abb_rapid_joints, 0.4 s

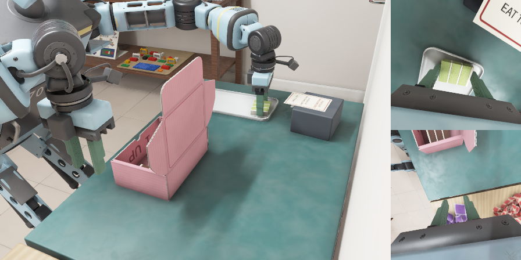R joints 139 50 -84 95 101 -106 -43, 534 -292 198, 0 1 -100, 100 1 0, 36. L joints 127 36 -99 62 94 -83 33, 664 320 21, 1 1 -100, 13 -99 -1, 70. Torso joints 279. Base. Camera 942 -665 583, -39 75 -54, 90 43 -5
T_ROB_R: MoveAbsJ [139.1,50.1,-83.6,95.2,101.4,-106.0,-43.3], vmax, fine, tool0;
T_ROB_R: g_MoveTo 35.8;
T_ROB_L: MoveAbsJ [127.1,35.8,-99.2,61.8,94.5,-83.4,33.3], vmax, fine, tool0;
T_ROB_L: g_MoveTo 70.0;
Set_torso [278.7];
Set_base [0.0,0.0,0.0];

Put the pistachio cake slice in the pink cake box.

T_ROB_R: MoveAbsJ [139.1,50.1,-83.6,95.3,101.4,-106.0,-43.3], vmax, fine, tool0;
T_ROB_L: MoveAbsJ [131.7,40.5,-100.3,72.7,96.2,-86.0,30.8], vmax, fine, tool0;
T_ROB_L: g_MoveTo 65.9;
Set_base [-0.1,0.0,0.0];
